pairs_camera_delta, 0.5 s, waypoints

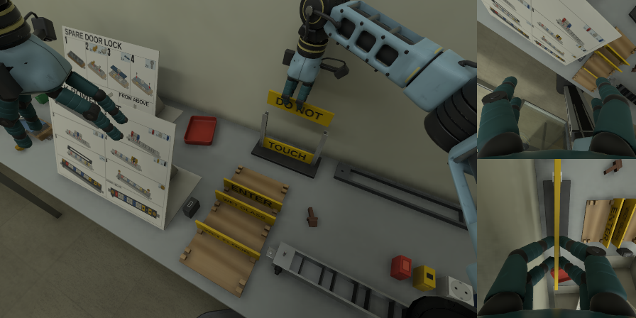R 148 -153 592, -5 59 80, -47 70 -54, 0, tips 19 -8 130, 19 8 130, -19 8 131, -19 -9 131. L -257 -48 348, 0 62 79, 99 -9 7, 112, tips 19 66 131, 19 -66 131, -19 -66 131, -19 66 131. Base. Head -7 52. Camera 598, 0 -61 -79

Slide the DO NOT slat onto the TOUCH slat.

R: position x=-1 y=+17 z=+19 rotation rx=-0.1 ry=-0.4 rz=-1.4 grip=+1 thumb thumb_x=+0 thumb_y=+14 thumb_z=-8 index index_x=+0 index_y=-22 index_z=-12 middle middle_x=+0 middle_y=-22 middle_z=-14 ring ring_x=+0 ring_y=+23 ring_z=-13 | L: position x=+0 y=+0 z=+0 | base forward=+0 left=+0 turn_left=+0.0
